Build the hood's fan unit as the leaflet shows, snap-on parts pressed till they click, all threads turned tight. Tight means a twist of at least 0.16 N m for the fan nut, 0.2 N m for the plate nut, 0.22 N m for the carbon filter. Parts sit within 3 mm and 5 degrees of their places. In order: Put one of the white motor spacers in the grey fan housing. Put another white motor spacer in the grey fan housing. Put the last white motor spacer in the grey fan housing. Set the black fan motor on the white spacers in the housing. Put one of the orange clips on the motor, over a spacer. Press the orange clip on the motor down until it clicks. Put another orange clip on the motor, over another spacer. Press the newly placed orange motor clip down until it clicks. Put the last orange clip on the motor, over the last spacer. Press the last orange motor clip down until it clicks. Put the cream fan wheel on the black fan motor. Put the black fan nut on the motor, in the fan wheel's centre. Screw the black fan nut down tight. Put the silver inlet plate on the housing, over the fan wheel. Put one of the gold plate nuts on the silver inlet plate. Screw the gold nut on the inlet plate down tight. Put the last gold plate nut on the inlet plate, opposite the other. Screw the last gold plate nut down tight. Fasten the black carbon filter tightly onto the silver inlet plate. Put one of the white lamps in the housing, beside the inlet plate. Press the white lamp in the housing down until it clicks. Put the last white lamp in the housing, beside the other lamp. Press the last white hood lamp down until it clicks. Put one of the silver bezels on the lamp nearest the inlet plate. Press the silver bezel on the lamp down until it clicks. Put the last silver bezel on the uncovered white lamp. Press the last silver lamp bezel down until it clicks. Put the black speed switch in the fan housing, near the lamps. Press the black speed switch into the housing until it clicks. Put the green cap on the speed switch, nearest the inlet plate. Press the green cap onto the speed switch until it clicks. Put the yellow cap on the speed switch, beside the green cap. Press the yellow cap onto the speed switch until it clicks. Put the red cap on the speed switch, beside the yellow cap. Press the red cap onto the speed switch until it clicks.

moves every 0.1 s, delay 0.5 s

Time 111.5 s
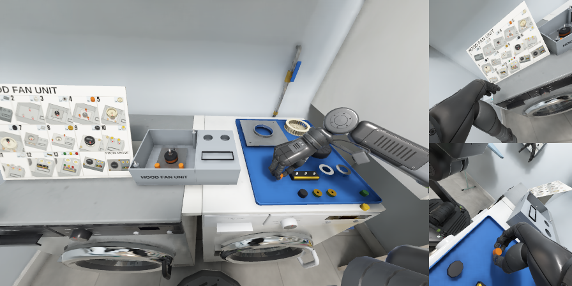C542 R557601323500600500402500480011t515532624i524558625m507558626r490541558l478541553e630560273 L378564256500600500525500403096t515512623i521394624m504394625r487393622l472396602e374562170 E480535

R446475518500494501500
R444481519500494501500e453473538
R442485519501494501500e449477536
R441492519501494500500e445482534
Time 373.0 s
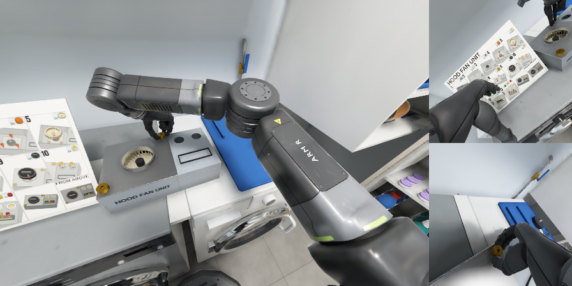C542 R457587350500600500539500592023t516527624i524566626m505565625r490542556l478541551e529539319 L379564256500600500525500403096t515512623i521394624m504394625r487393622l472396602e375561170 E480535

R502499501500445501500i500499500l500500504
R501499502500448501500r500500504
R500499501499450501500r500500502l500500502
R500499501499450501500r500500502
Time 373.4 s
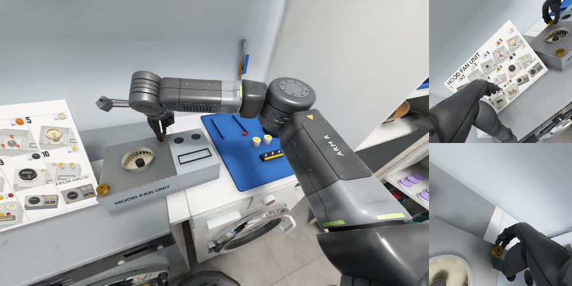C542 R456588350501600500459500591027t516526624i524568626m505567625r490541559l478540554e548542324 L378564256500600500525500403096t515512623i521394624m504394625r487393622l472396602e375561170 E480535

R501499501500449501500
R501499501501447501500
R500499499500447501500
R500499499500451500500l500500501
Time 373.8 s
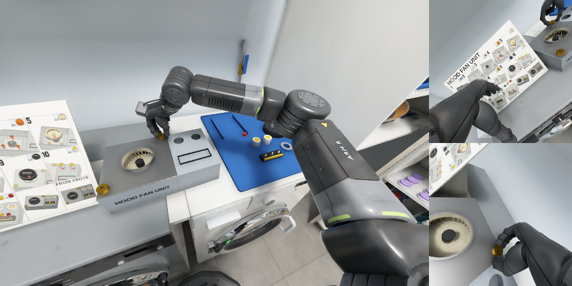C542 R456588350501600500409501541027t515526624i524567626m506568625r490540564l478539558e554551325 L378564256500600500525500403096t515512623i521394624m504394625r487393622l472396602e375562170 E480535

R500500499501457500500
R501499499501466500500t500505500i500494500m500495500
R502499499501480500500
Rt500505500m500495500
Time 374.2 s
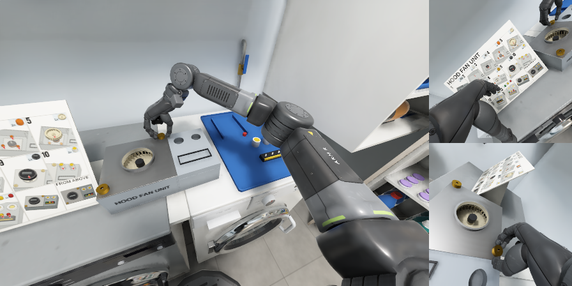C542 R456588351500600500404500473027t515526624i524567626m506568625r490540566l479539559e542557325 L378564256500600500525500403096t515512623i521394624m504394625r487393622l472396602e375562170 E480535

Rt500503499i499498499m500500499l501500499
R502499500500509499500t501507498i499496498m500497498r500500498l501500498
R502499500500523499500t501510497i499494498m500495498r500500497l501500497
R502498500500534500500e549510514
